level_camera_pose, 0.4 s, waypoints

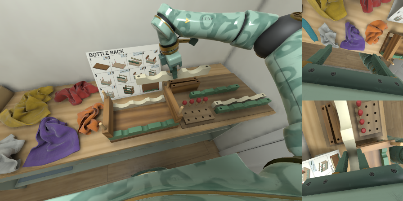R 106 301 388, 29 95 7, 21 1 -98, 26. L -524 176 212, 0 100 0, 98 0 20, 110. Base. Camera 546, 0 80 61, 100 0 0
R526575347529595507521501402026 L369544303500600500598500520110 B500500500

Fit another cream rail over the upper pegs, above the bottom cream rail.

R486576341529595507522500403000
